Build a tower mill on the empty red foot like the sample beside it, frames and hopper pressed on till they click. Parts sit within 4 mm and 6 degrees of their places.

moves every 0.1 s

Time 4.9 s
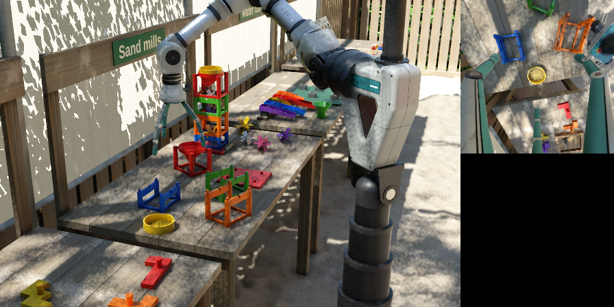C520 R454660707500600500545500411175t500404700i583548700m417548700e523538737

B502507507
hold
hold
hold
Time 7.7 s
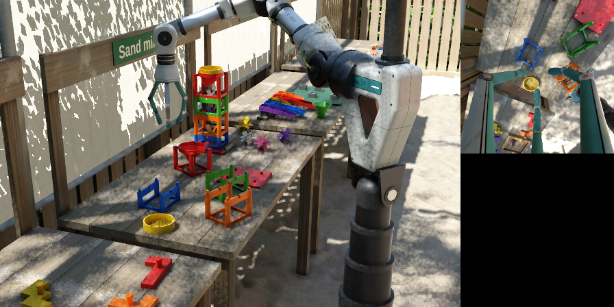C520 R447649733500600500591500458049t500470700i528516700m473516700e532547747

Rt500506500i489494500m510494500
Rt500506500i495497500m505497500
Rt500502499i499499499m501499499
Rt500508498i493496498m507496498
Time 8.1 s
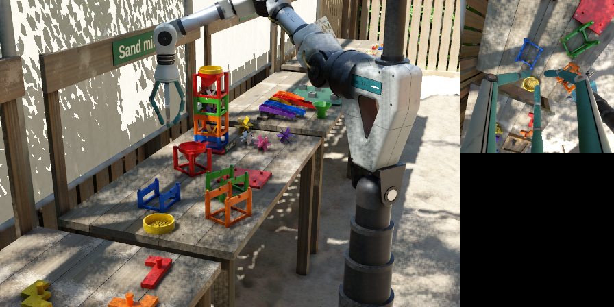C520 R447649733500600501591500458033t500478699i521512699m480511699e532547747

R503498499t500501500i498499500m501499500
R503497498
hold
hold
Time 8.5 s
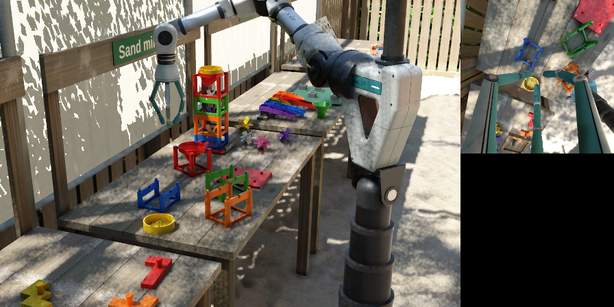C520 R448649733500600501591500458030t500479699i518511699m481511699e532546747

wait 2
R502499500
R502503500e498509502
R502508500e498514502
R502515499e498521501
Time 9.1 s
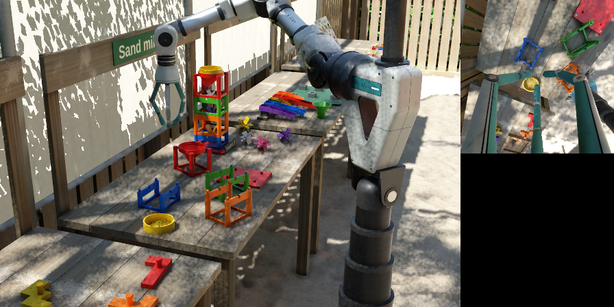C520 R448651733500600500591500458030t500479699i518511699m481511699e532548747

R501521499e497526501
R501527499e496530501
R501531499e495531501
R502529499e496530500
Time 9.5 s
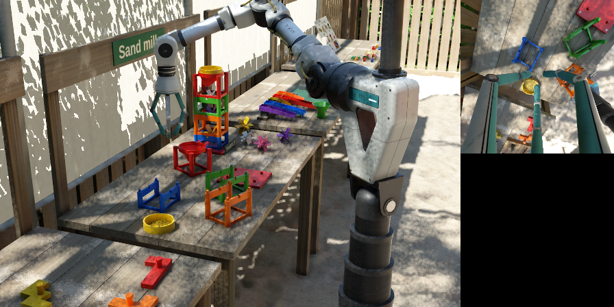C520 R448661733500600500591500458030t500479699i518511699m481511699e532555747

R502528500e496530499
R501526500e496530499
R501526500e496530499
R501527499e495529499
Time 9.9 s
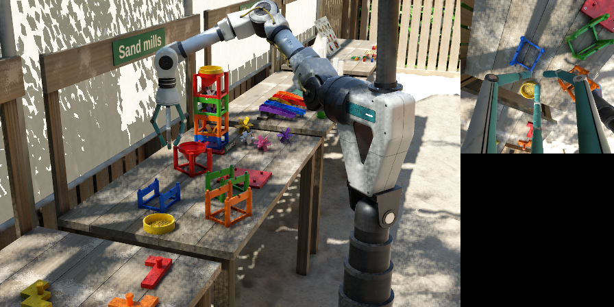C520 R448670733500600501591500458030t500479699i518511699m481511699e531564746

R501525499e495528498
R502526499e495528498
R502525499500500499500e495528498
R501524499e495527498
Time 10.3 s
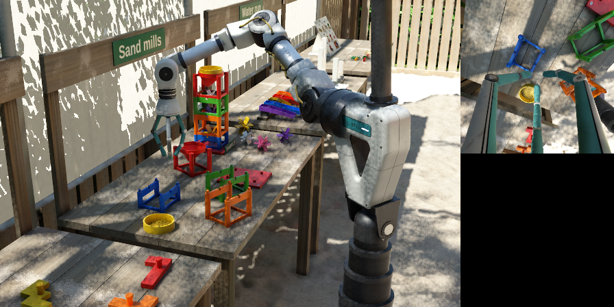C520 R448679733501600501591499458030t500479699i518511699m481511699e531572745

R501524500e495526497
R501524500e496526497
R502525500e496526497
R502524499e497525497
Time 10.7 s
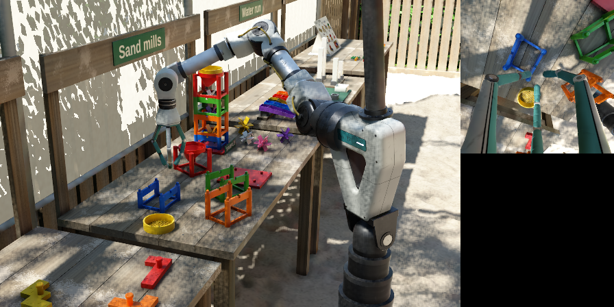C520 R448688733501600501591499458030t500479699i518511699m481511699e530579744

R502524499e496525496
R501524499e496525496
R501524500e496524495
R502523500e497524495
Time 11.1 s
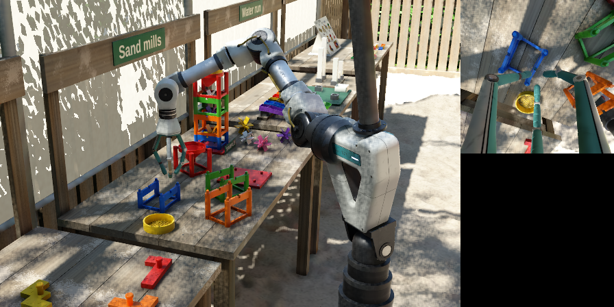C520 R448696733501600501591499458030t500479699i518511699m481511699e530586742

R502520500500500501500e498522494
R502514500e499519495
R502507499e499513497
Re498508499
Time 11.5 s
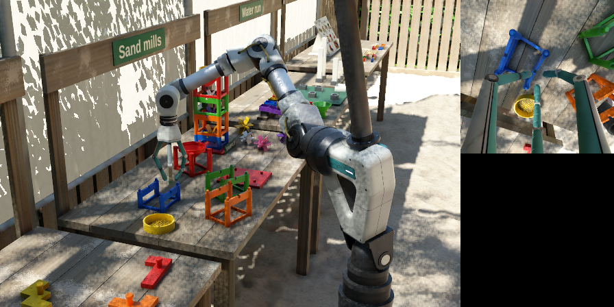C520 R448701733500600500591500458030t500479699i518511699m481511699e530591740

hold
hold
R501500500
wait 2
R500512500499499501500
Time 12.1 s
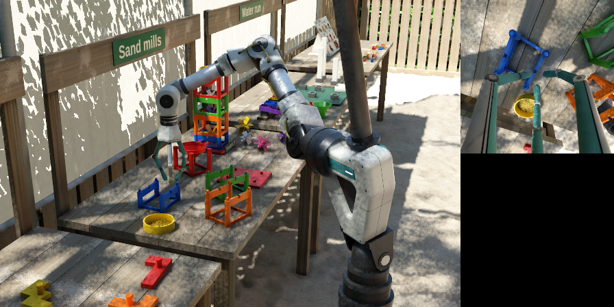C520 R448701733500600500591500458030t500479699i518511699m481511699e530591740

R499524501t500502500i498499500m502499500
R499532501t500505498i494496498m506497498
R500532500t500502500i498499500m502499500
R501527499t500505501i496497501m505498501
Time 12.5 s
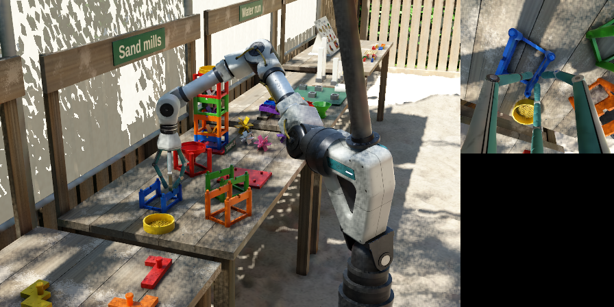C520 R447710733500600499591500458022t500482698i514508698m485509698e528595741

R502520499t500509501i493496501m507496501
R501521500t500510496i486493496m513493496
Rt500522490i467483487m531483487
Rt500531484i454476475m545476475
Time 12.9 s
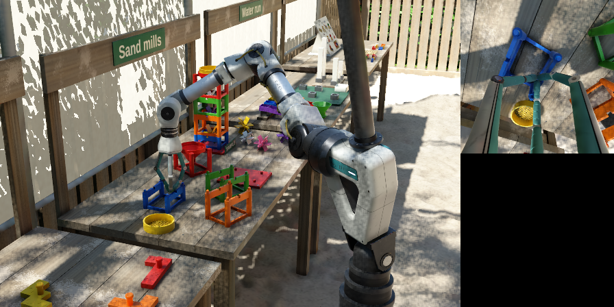C520 R448714733500600500591500458000t500494696i504502695m496502695e526598742

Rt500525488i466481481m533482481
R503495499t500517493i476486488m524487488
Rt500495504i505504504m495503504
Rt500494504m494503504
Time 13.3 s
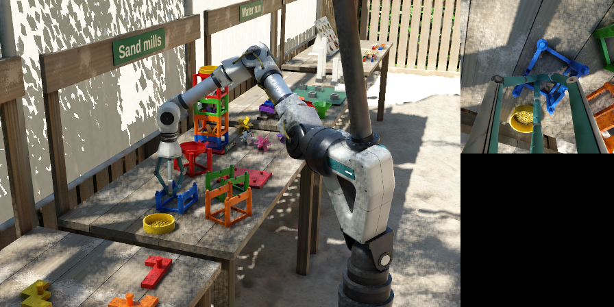C520 R447716734500600499591500458000t500494697i505502697m495502696e526598742

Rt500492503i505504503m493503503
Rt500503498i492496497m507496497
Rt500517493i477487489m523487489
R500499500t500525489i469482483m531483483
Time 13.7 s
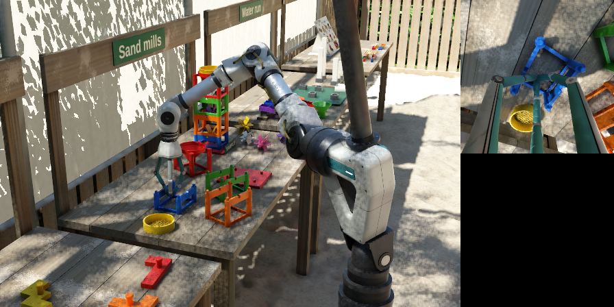C520 R447716733499600499591500458000t500493697i504502697m495501697e526597742

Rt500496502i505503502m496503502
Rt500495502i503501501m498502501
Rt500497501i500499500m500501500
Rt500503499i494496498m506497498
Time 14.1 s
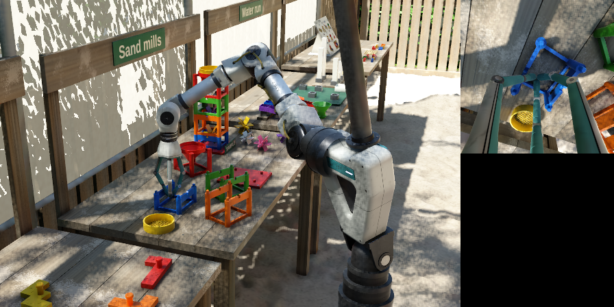C520 R447716733500600499591500458002t500490698i506503698m494502698e526598742

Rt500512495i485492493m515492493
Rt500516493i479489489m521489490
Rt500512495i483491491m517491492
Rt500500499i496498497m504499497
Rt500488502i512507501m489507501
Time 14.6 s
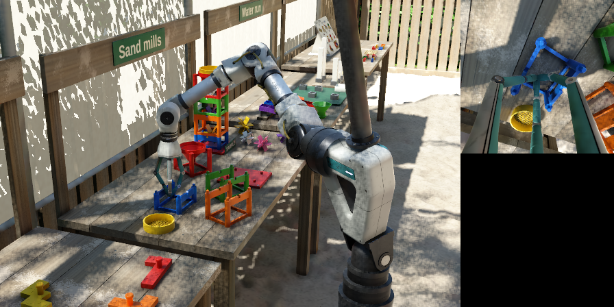C520 R447716733500600499591500458000t500493697i504501697m495501697e526598742

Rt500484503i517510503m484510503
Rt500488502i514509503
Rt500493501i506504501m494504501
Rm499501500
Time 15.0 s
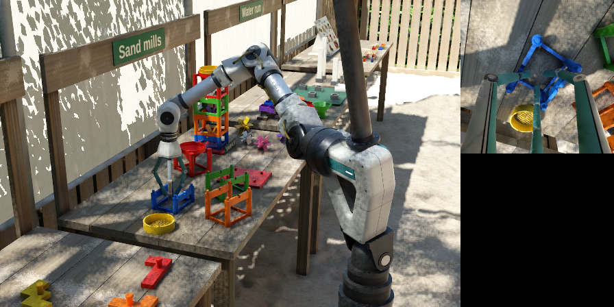C520 R447716733500600499591500458032t500478699i520511700m480510700e526598742

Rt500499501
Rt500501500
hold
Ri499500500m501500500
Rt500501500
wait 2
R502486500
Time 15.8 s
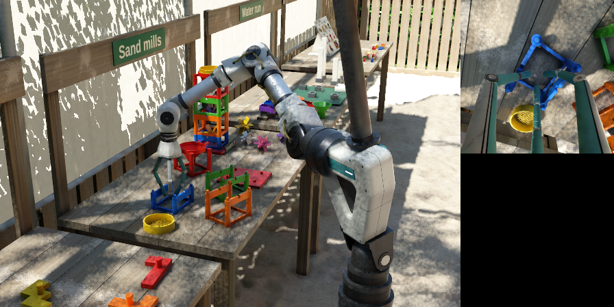C520 R447716733500600499591500458031t500478699i519511699m481511699e526598742

R503471499
R510454497500501500500
R519446495500502500500
R532459492500503499500
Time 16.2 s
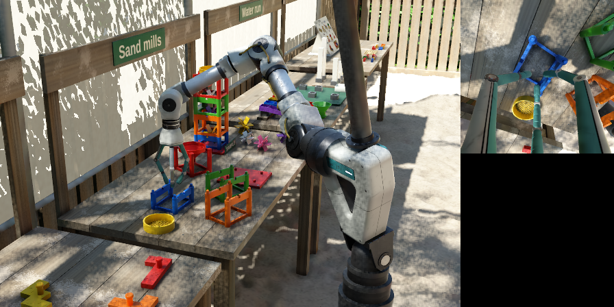C520 R450702733499600500590500457031t500478699i519511699m481511699e531591740

R539478490500504499500
R532499491
R518509495500502500500
R507510498
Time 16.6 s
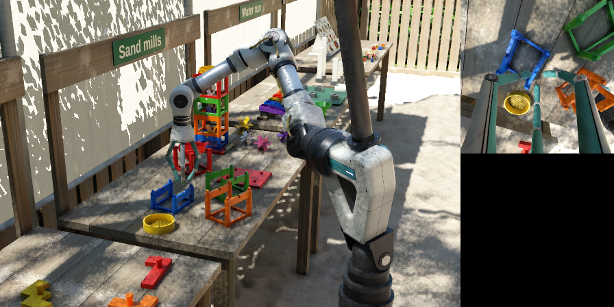C520 R459701730500600500589500454031t500478699i519511699m481511699e539586739

R502508500
hold
hold
hold
hold
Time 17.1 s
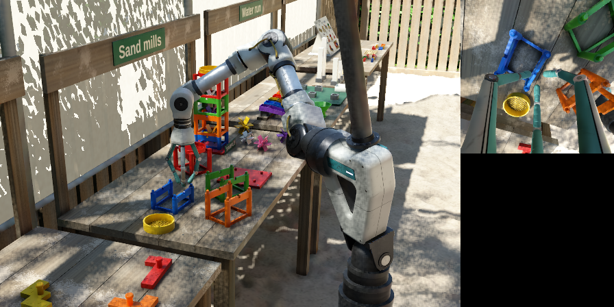C520 R459703730500600500589500454031t500478699i519511699m481511699e539586739

R501508499
R501518499t500503500i498499500m502499500
R501527499t500504499i495497499m505498499
R501530500t500511496i486492495m514492495
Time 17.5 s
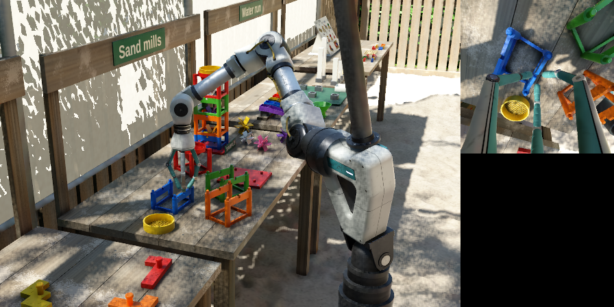C520 R459709730500600500589500454022t500482699i515509699m485509699e537588740

R501525500t500503500i497498500m503499500
R501519500t500505502i499500502m503498502
R502511499t500496503i501500503m499500503
R502505499t500495501i497498501m503498501
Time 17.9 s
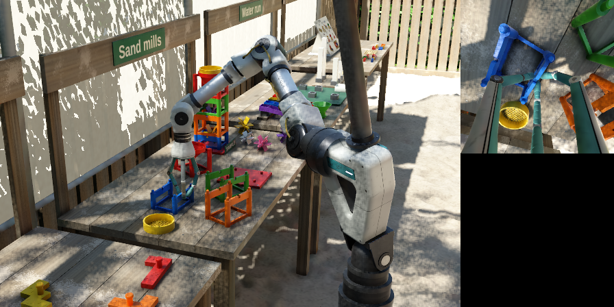C520 R459716730500600500589500454014t500485700i511506700m490506700e534591741

Rt500503499i497498499m503498499
Rt500520493i481489491m519489491
Rt500532487i467481481m534480481
Rt500535483i464477476m537477476
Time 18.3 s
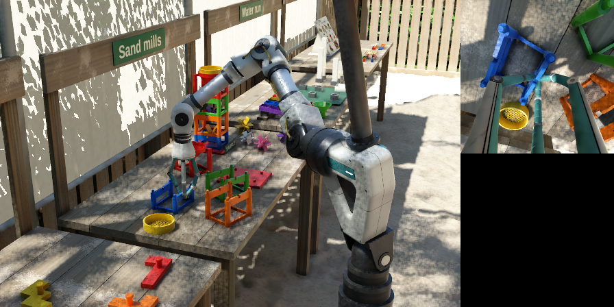C520 R459716730500600500589500454002t500490698i504505697m496505697e534591741

Rt500531485i467478479m533477479
Rt500530487i469478481m531477480
R501491500t500529487i470478481m530477480
R501480500
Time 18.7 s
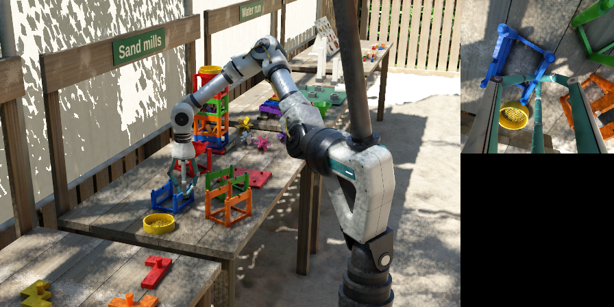C520 R459715730500600500589500454002t500490698i504505697m497505697e534591741

R502463502501499500500m530477481
R505448504501497500500
R510439511500493500500
R517439519500487500500
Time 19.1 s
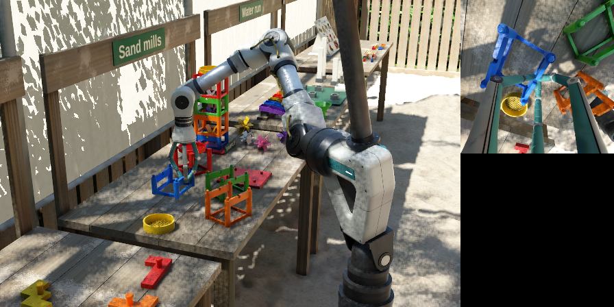C520 R460702732500600500590500457002t500490697i504505697m497505697e540586739

R523449528500482500500i470477481m529476480
R528463534500479500500
R530477537500477500500
R531488539500476500500
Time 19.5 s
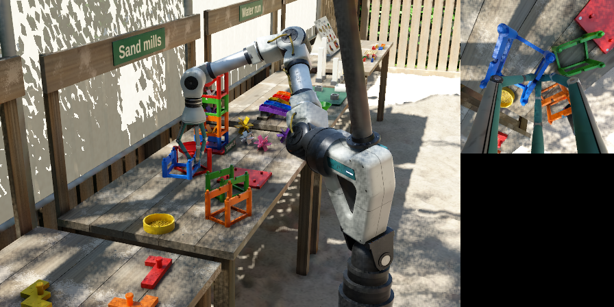C520 R470687743500600500598500481002t500490698i504505697m497505697e554584740

R531493539500476500500
R531496539500476499500
R531496539500476499500
R532496539501476500500i471476481m529475481
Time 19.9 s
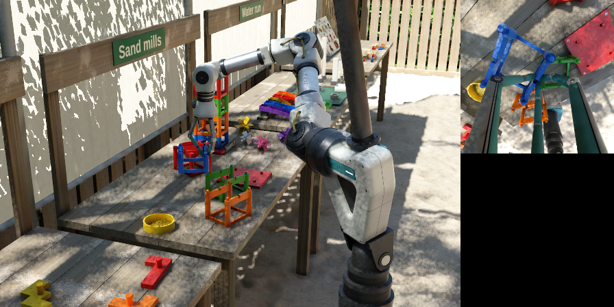C520 R480686757500600500600500509002t500490698i504505697m497505697e565589743

R531496538501476500500
R532496538501476500500
R531496538500476500500
R531496538500476500500
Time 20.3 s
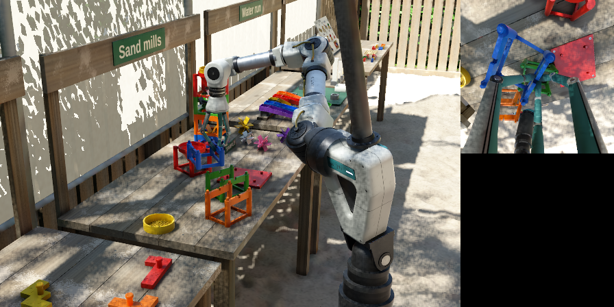C520 R490685770500600500593500536002t500490698i504504697m497504697e575593745

R531496539500475500500
R531496539501475500500m528475481
R531496539501475500500
R531496538500476500500
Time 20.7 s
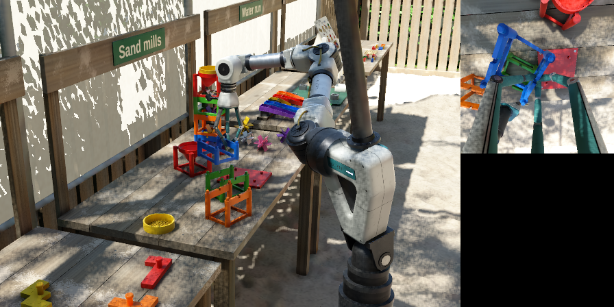C520 R500684783500600500579500561002t500490698i504504697m497504697e582598746

R531496538500476499500
R531496538500476500500i472476482m527475481
R531497538501476500500
R532500539501476500500
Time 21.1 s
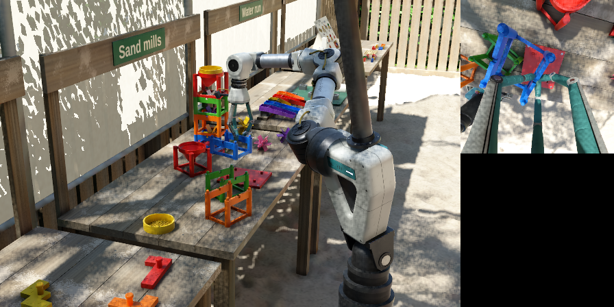C520 R510684796500600500560500580002t500489698i504504697m496504697e586603747

R531510537501477500500
R528526534500478500500
R522540527500482499500e501534513
R514549517500488499500e499534513
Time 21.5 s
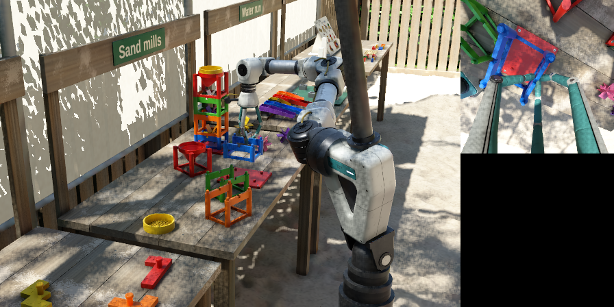C520 R518693807500600500540500592002t500489698i504504697m496504697e589611750

R508545509
R503534502t500531486i473476482m527474481
R502520500
R501510499
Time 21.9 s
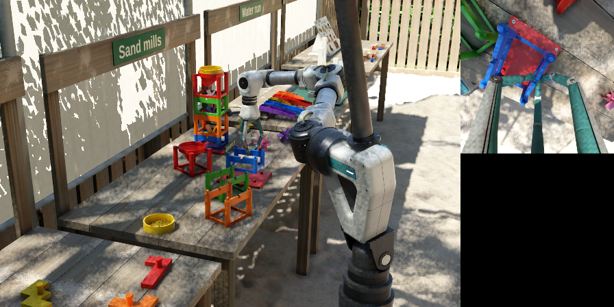C520 R520704808501600500536500593002t500489698i504504697m496504697e589617752

R501505499
hold
R501499499500500501500
R501498499
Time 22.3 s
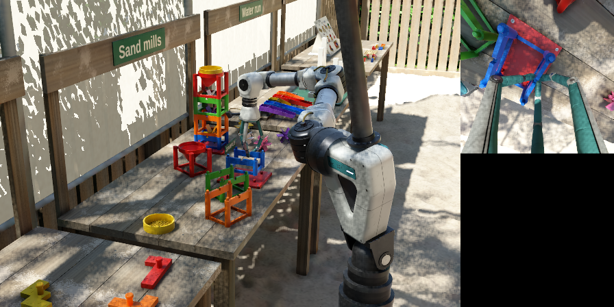C520 R519706808500600500537500593002t500489698i504504697m496504697e590618752

R501498499i474476482m526473481
hold
hold
hold
R500504499
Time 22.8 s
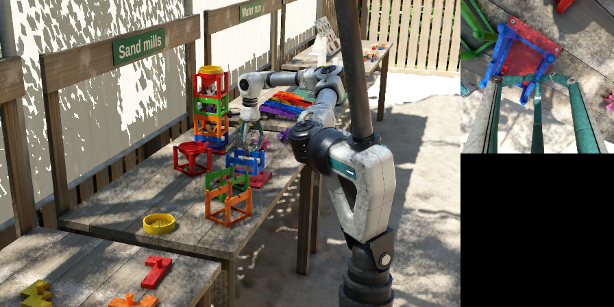C520 R519706808500600500537500593002t500489698i504504697m496504697e590618752

R498509500499501499500
R498512500
R499513500
R500512499
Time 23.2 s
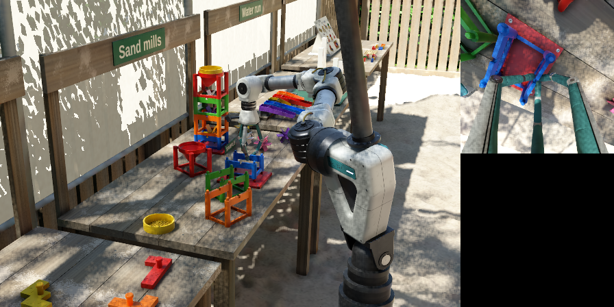C520 R519710808501600499537500593002t500489698i504504697m496504697e588620753

R501511499t500524490i479482488m521482487
R501508499t500508497i493493496m507493496
R501505499t500499500i501500500m499500500
Rt500499500
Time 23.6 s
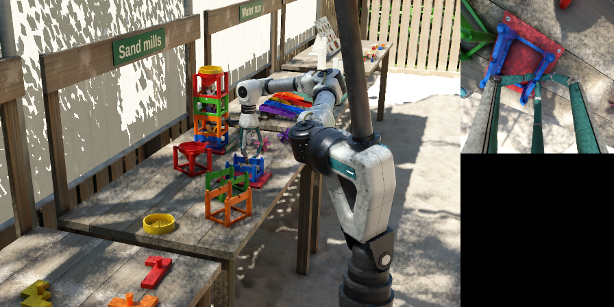C520 R519713808501600499537500593006t500487698i506505697m495505698e588621753

Rt500499500i501500500m499500500
Rt500498500i502500500m499500500
Rt500494500i507503500m493503500
Rt500487501i516508501m483508501
Rt500483501i520510501m479510501
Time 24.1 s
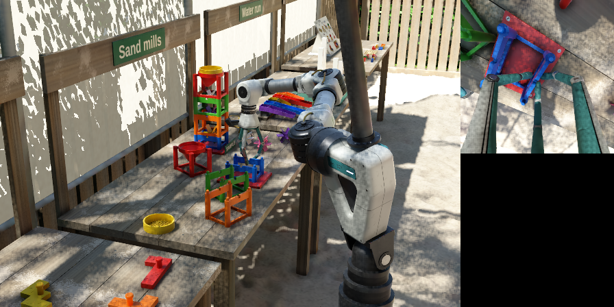C520 R519713808501600499537500593023t500479698i514509698m486509698e588621753

Rt500482501i518509501m482509501
Rt500483501i515508501m485508501
Rt500483500i514508501m486508501
Rt500483500i515508500m485508500
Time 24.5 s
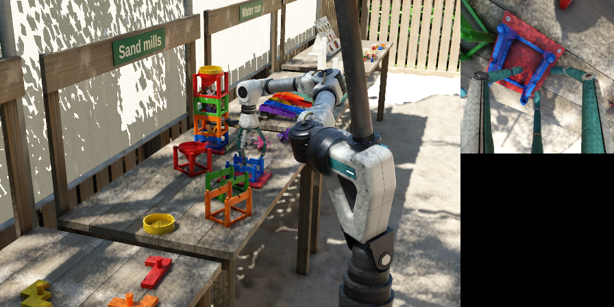C520 R519713808501600499537500593073t500455700i537521699m464521700e588621753

Rt500484500i515509500m485508500
Ri511506500m489506500
Rt500496500
R500498499i502501500
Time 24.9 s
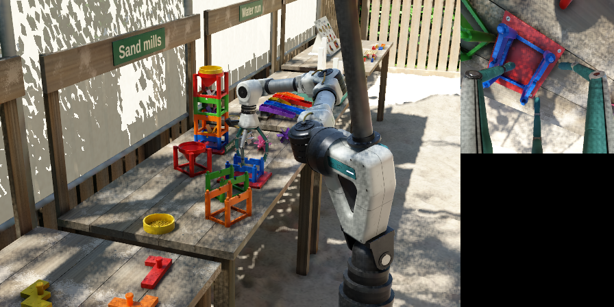C520 R519713808501600499537500593107t500439700i552530700m448530700e588621753

R499487498501503500500
R498474496501507500500
R496468493501513500500
R494471491500518501500
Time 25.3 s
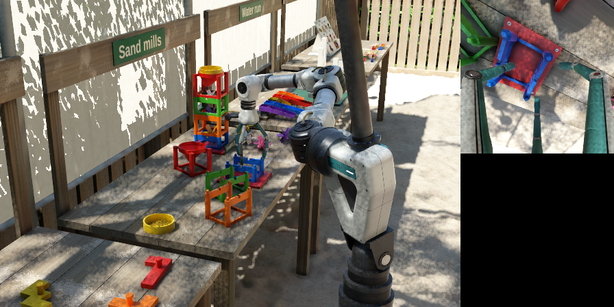C520 R518707808501600500544499590108t500439700i552530700m448530700e588618752

R492481490500521501500
R492490490500522500500
R492495490500522500500
R492498490500523500500e491500502
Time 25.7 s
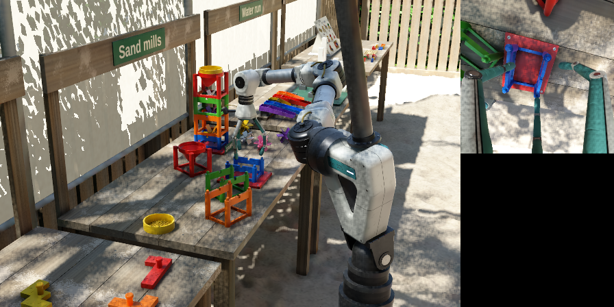C520 R515702805501600500564499577108t500439700i552530700m448530700e587613751

R491499490500523501500
R491499490500523501500
R491499490500523500500
R492499489500523500500
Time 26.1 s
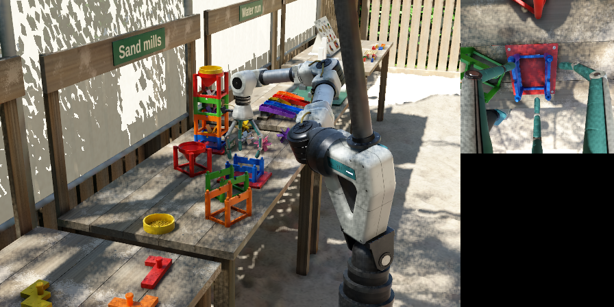C520 R512702802500600500582500557108t500439700i552530700m448530700e586612751

R492499490500523500500
R492499490500523500500
R492501490500522500500
R493504490500521500500
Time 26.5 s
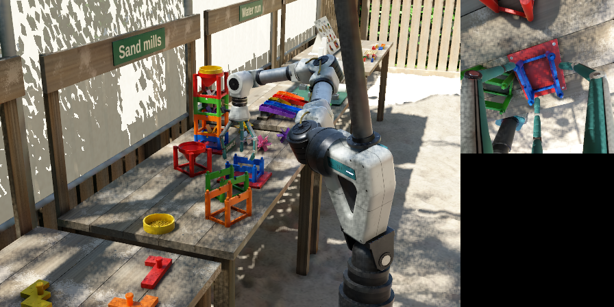C520 R509703798501600500594499534108t500439700i552530700m448530700e583609751

R494507491500518501500
R496509493500514501500
R498511496500509500500
R499511499
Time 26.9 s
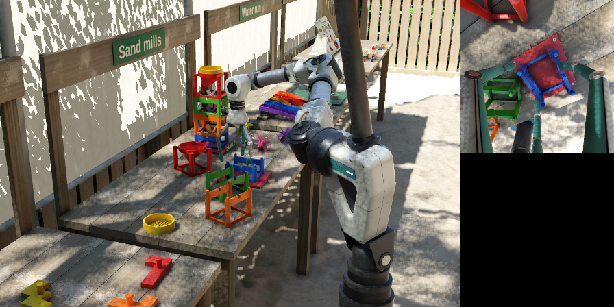C520 R507706796500600500599500516108t500439700i552530700m448530700e582608751

R499513501
R499516502
R499518502
R499518502500500501500
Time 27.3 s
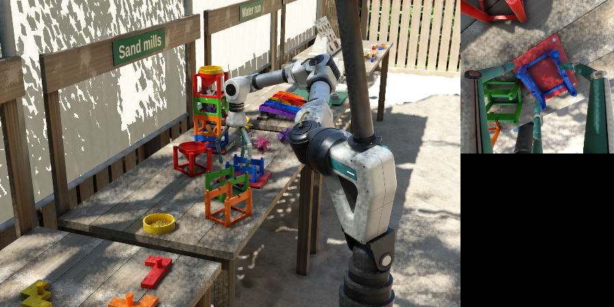C520 R507707796501600500599499514108t500439700i552530698m447531698e580609752

R500512501
R501505499
R502499498i502500503m501498503
R502495498m502498503e509503499
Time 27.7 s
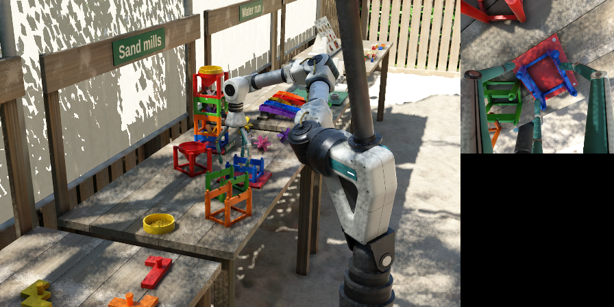C520 R507707796502600500599498514108t500439700i551530699m447532699e579609752

R502493498m501497502
R502493498m501497501
Ri501500500m501499500
Ri499500499m500501499
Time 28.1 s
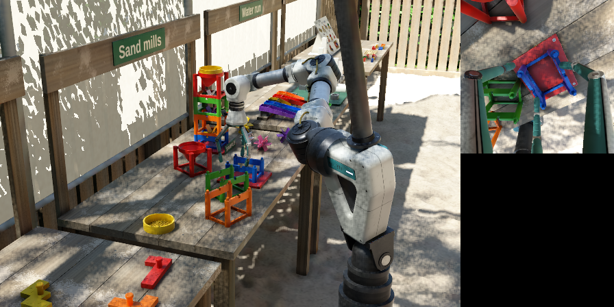C520 R507706796500600500599500514108t500439700i553530701m448529701e582609751

hold
hold
hold
R501490500
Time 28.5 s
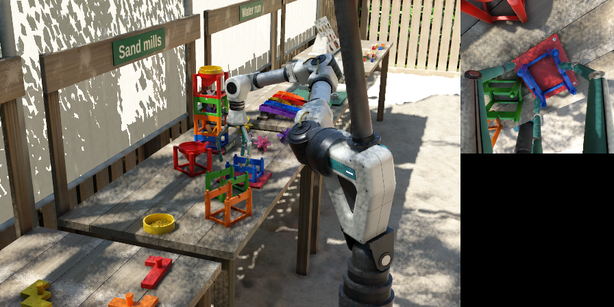C520 R507706796500600500599500514108t500439700i552530700m448530700e582609751

R501481500
R501472500
R502470499
R501477499
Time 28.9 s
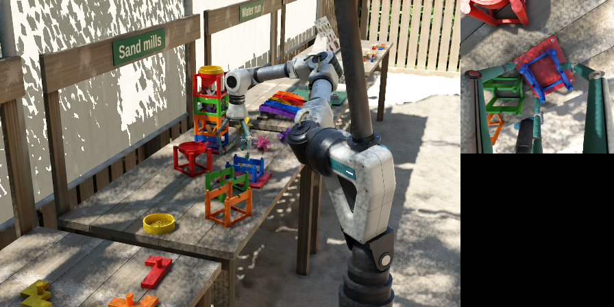C520 R507699796500600500599500514108t500439700i552530700m448530700e583606749

R501487499
hold
hold
hold
